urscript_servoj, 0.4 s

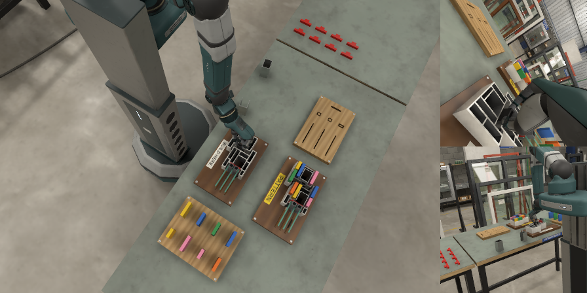R joints 108 60 120 -45 -24, -90 -469 938, -29 -10 -95, 2 -100 10, 9, tips 17 29 124, 16 61 125, 7 45 63. Torso joints 862. Base. Camera -451 -589 1960, 29 17 -94, 54 -84 2
servoj([1.8803, 1.0427, 2.0898, -0.7821, -0.4153])
rq_move(232)
set_thumb([0.017, 0.029, 0.124])
set_index([0.016, 0.061, 0.125])
set_middle([0.007, 0.045, 0.063])
set_torso([0.862])
set_base([0.000, 0.000, 0.0000])

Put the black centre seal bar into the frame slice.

servoj([1.8777, 1.0193, 1.9860, -0.4964, -0.3632])
rq_move(255)
set_thumb([0.017, 0.042, 0.120])
set_index([0.018, 0.049, 0.121])
set_middle([0.007, 0.045, 0.062])
set_base([0.000, 0.000, 0.0002])
